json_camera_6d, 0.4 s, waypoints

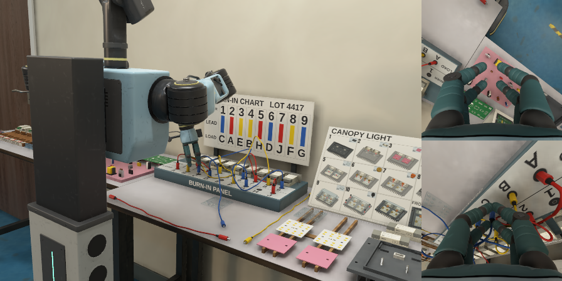R -65 84 1501, 19 97 16, -17 -12 98, 0, tips 19 -4 131, 19 6 133, -19 8 133, -19 -9 133. L -371 -74 1528, -4 100 0, -100 -4 0, 16, tips 19 16 131, 19 -16 131, -19 -16 131, -19 16 131. Base. Camera 504, 3 -98 -22
{"right": {"position": [-0.065, 0.084, 1.501], "rotation": [-0.966, 0.216, -0.139, -0.169, -0.125, 0.978], "gripper": 0.000, "thumb": [0.019, -0.004, 0.131], "index": [0.019, 0.006, 0.133], "middle": [-0.019, 0.008, 0.133], "ring": [-0.019, -0.009, 0.133]}, "left": {"position": [-0.371, -0.074, 1.528], "rotation": [-0.001, 0.000, -1.000, -0.999, -0.037, 0.001], "gripper": 0.016, "thumb": [0.019, 0.016, 0.131], "index": [0.019, -0.016, 0.131], "middle": [-0.019, -0.016, 0.131], "ring": [-0.019, 0.016, 0.131]}, "base": [0.000, 0.000, 0.000]}

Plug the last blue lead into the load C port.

{"right": {"position": [-0.066, 0.093, 1.503], "rotation": [-0.966, 0.216, -0.139, -0.169, -0.124, 0.978], "gripper": 0.000, "thumb": [0.019, 0.013, 0.122], "index": [0.019, -0.023, 0.115], "middle": [-0.019, -0.019, 0.117], "ring": [-0.019, 0.018, 0.117]}, "left": {"position": [-0.371, -0.074, 1.528], "rotation": [-0.002, 0.005, -1.000, -0.999, -0.034, 0.002], "gripper": 0.016, "thumb": [0.019, 0.017, 0.131], "index": [0.019, -0.015, 0.131], "middle": [-0.019, -0.017, 0.131], "ring": [-0.019, 0.016, 0.131]}, "base": [0.000, 0.000, 0.000]}
